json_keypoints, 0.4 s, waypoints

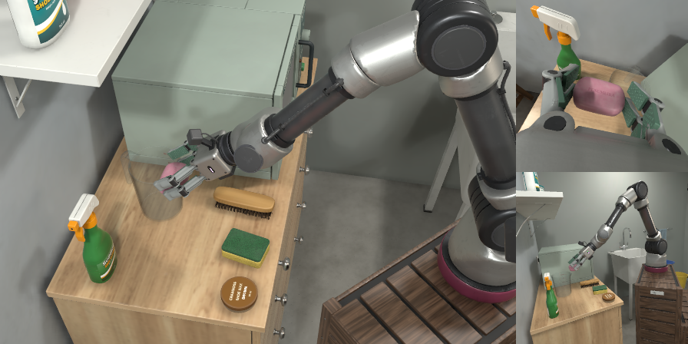R 727 381 214, 57 58 -58, 70 -71 -3, 82. Camera -67 714 1092, 57 -39 -72, -57 -82 0
{"arm": {"points": [659.1, 310.9, 283.8, 691.6, 416.9, 215.2, 762.5, 344.3, 212.0]}}

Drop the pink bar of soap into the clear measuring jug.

{"arm": {"points": [735.6, 306.3, 278.6, 771.1, 409.3, 210.5, 835.6, 344.0, 207.3]}}
